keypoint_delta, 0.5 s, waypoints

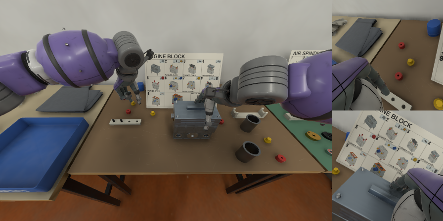R 129 296 283, -14 99 1, 0 -1 100, 96, tips 15 -21 118, 21 112 122, 4 116 120, -12 116 116. L -137 307 369, 22 97 -7, 84 -22 -50, 21, tips 15 -22 124, 15 -73 125, 6 -43 74, -10 -40 66. Base. Head 0 45. Camera 1265, 0 71 71, 100 0 0

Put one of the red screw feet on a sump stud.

R500507501500499498500500498t500500500i500504497m500499500r500500500 L512502503446516512448498518t500500500i500501500m500499500r500499499 E500499
